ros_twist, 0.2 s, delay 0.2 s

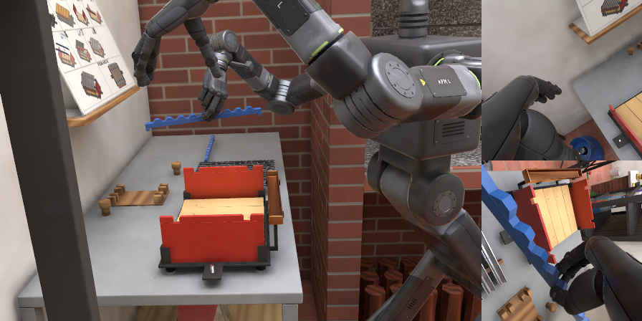R 407 -371 1074, 47 -17 -87, 0 98 -19, 7, tips 15 32 124, 24 54 126, 5 53 126, -10 43 56, -22 42 51. L 562 156 1268, -11 -16 -98, -90 43 3, 96, tips 15 12 123, 21 -106 124, 4 -106 125, -13 -107 122, -28 -104 102. Base. Camera 693 914 1364, -27 -91 -31, -95 30 -5

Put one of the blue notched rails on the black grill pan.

right_twist: {linear: {x: -0.016, y: 0.269, z: 0.009}, angular: {x: -0.01, y: 0.00, z: 1.13}}
right_gripper: {position: 0.000}
right_thumb: {thumb_x: 0.000, thumb_y: 0.000, thumb_z: 0.000}
right_index: {index_x: 0.000, index_y: 0.000, index_z: 0.000}
right_middle: {middle_x: 0.000, middle_y: 0.000, middle_z: 0.000}
right_ring: {ring_x: 0.000, ring_y: 0.000, ring_z: 0.000}
right_little: {little_x: 0.000, little_y: 0.000, little_z: 0.000}
left_twist: {linear: {x: 0.000, y: 0.000, z: 0.000}, angular: {x: 0.00, y: 0.00, z: 0.00}}
left_gripper: {position: 0.096}
left_thumb: {thumb_x: 0.000, thumb_y: 0.000, thumb_z: 0.000}
left_index: {index_x: 0.000, index_y: 0.000, index_z: 0.000}
left_middle: {middle_x: 0.000, middle_y: 0.000, middle_z: 0.000}
left_ring: {ring_x: 0.000, ring_y: 0.000, ring_z: 0.000}
left_little: {little_x: 0.000, little_y: 0.000, little_z: 0.000}
cmd_vel: {linear: {x: 0.000, y: 0.000}, angular: {z: 0.00}}
